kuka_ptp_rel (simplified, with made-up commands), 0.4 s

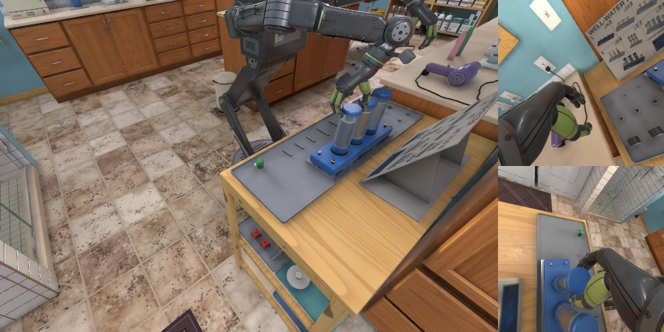R joints 106 16 -113 57 -76 109 -16, 564 -198 988, 14 11 -98, -60 -78 -18, 51, tips 13 10 124, 24 76 125, 6 75 125, -10 43 56, -22 42 51. L joints 104 71 -88 112 74 -73 43, 496 322 1047, 4 0 -100, -100 0 -4, 41, tips 15 -19 124, 23 -74 126, 6 -75 126, -10 -40 66, -22 -39 60. Torso joints 387. Base. Camera 862 -825 1379, -57 43 -70, 63 77 -3

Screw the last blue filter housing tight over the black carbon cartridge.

R: PTP_REL {A1 -4.38, A2 -3.05, A3 2.68, A4 -17.97, A5 15.28, A6 3.60, A7 38.71}
R: GRIP(35.7)
R: SET_thumb({thumb_x 1.5, thumb_y 0.6, thumb_z -0.1})
R: SET_index({index_x -1.1, index_y 0.6, index_z 0.6})
L: PTP_REL {A1 0.01, A2 0.08, A3 0.01, A4 0.19, A5 -0.06, A6 -0.02, A7 0.11}
